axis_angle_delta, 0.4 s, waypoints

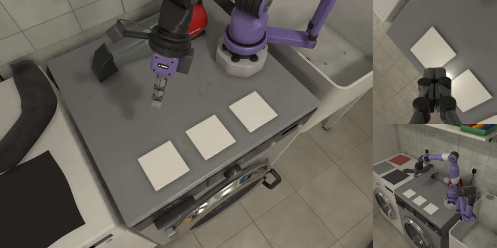R 311 -154 186, 33 -19 -92, -94 -9 -32, 0. Camera 573 -28 615, -45 -12 -88, -22 98 -2

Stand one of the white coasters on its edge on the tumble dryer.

position: 4.9 -0.1 -10.2; rotation: 0.18 -0.26 -0.95 39.6; gripper: 0.0
